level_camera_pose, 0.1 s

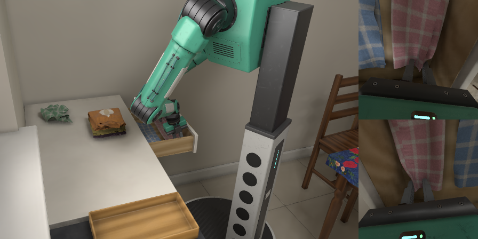R -32 953 1711, 26 96 11, -88 28 -38, 20. L 61 953 1488, 27 96 10, 88 -28 37, 20. Base. Camera 1633, 3 49 87, 100 -7 0
R492738678526596511412528462020 L515738622527596510588472537020 B500500500

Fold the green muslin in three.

R493738678 L516738622
